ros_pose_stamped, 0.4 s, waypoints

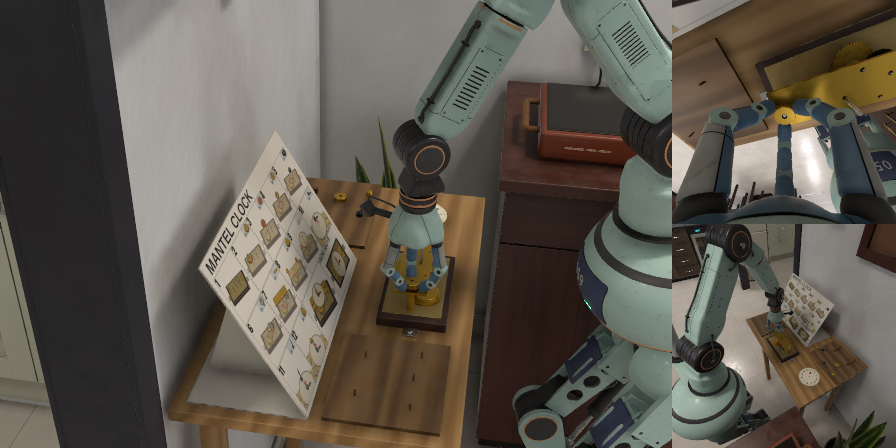R 393 76 886, 1 1 -100, -90 -44 -1, 24, tips 0 -20 147, 18 10 147, -17 10 147. Base. Camera 597 1303 1816, -5 -83 -55, -100 6 0
pose: {position: {x: 0.3933, y: 0.0760, z: 0.8863}, orientation: {x: -0.850, y: 0.527, z: -0.001, w: 0.004}}
gripper: {position: 0.0240}
thumb: {thumb_x: 0.0000, thumb_y: -0.0201, thumb_z: 0.1465}
index: {index_x: 0.0178, index_y: 0.0101, index_z: 0.1471}
middle: {middle_x: -0.0165, middle_y: 0.0104, middle_z: 0.1467}
base: {forward: 0.0000, left: 0.0000, turn_left: 0.000}

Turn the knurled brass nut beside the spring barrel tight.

pose: {position: {x: 0.3932, y: 0.0758, z: 0.8864}, orientation: {x: -0.877, y: 0.481, z: -0.001, w: 0.004}}
gripper: {position: 0.0326}
thumb: {thumb_x: 0.0000, thumb_y: -0.0240, thumb_z: 0.1460}
index: {index_x: 0.0209, index_y: 0.0127, index_z: 0.1465}
middle: {middle_x: -0.0207, middle_y: 0.0122, middle_z: 0.1464}
